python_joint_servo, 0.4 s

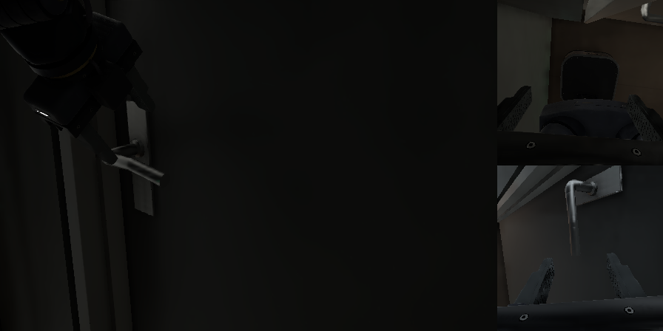R joints 5 -5 23 130 -31 20 -57, 417 -130 1091, 63 25 -74, 77 -3 64, 60. L joints -38 10 -4 89 -16 93 35, 362 105 1200, 0 0 -100, 0 -100 0, 110. Torso joints 533. Camera -63 -786 1316, 68 66 -32, 69 -72 -3
right.servo_j([0.096, -0.084, 0.403, 2.266, -0.543, 0.353, -0.990])
right.gripper.move(0.060)
left.servo_j([-0.662, 0.171, -0.070, 1.554, -0.277, 1.616, 0.607])
left.gripper.move(0.110)
torso.move(0.533)

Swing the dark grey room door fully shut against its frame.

finish()
